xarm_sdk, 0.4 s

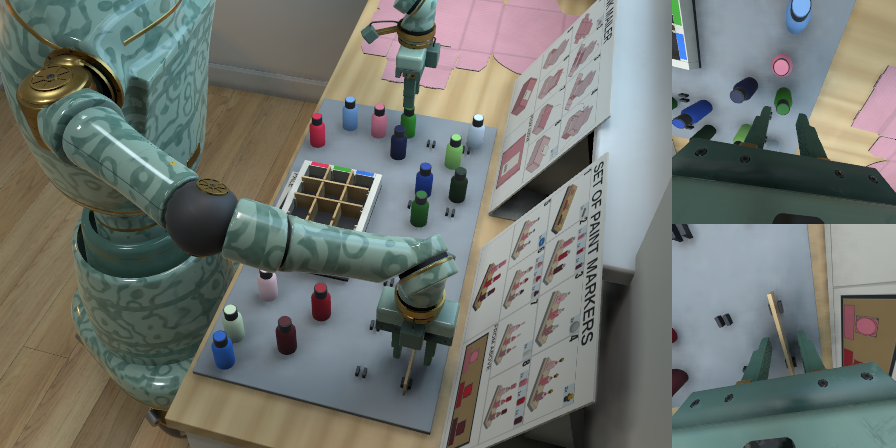R 654 -310 31, 0 1 -100, 100 -1 0, 36. L 535 212 108, 1 -1 -100, 0 100 -1, 36. Base. Camera 718 -927 983, -19 65 -74, 96 28 -1
right.set_servo_cartesian([653.6, -309.7, 31.2, 179.8, -0.3, 89.4])
right.set_gripper_position(278)
left.set_servo_cartesian([534.7, 212.3, 108.0, -179.4, 0.5, 179.9])
left.set_gripper_position(279)
base.move(0.0, 0.0, 0.0)

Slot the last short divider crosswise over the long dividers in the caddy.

right.set_servo_cartesian([654.0, -309.7, 31.1, 179.8, -0.3, 89.4])
right.set_gripper_position(0)
left.set_servo_cartesian([534.6, 212.2, 107.9, -179.3, 0.5, 179.9])
base.move(0.1, 0.0, 0.0)
